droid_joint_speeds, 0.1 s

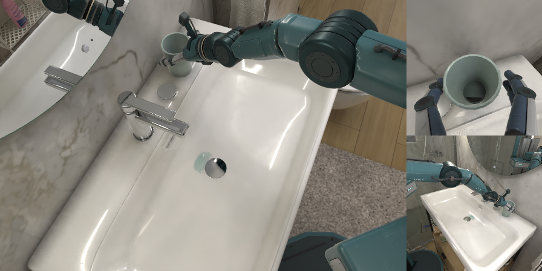R joints 22 -51 89 41 9 -5 82, 733 249 174, 72 39 -58, 48 -88 0, 98, tips 0 -57 123, 10 56 124, -10 56 124. Torso joints 816. Camera 147 346 798, 45 -10 -89, -34 -94 -7

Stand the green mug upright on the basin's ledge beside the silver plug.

[0.64, -0.76, -0.67, 1.00, 0.24, -0.34, -0.16, 0.00, 0.000, 0.000, 0.000, 0.000, 0.000, 0.000, 0.000, 0.000, 0.000, 0.000]
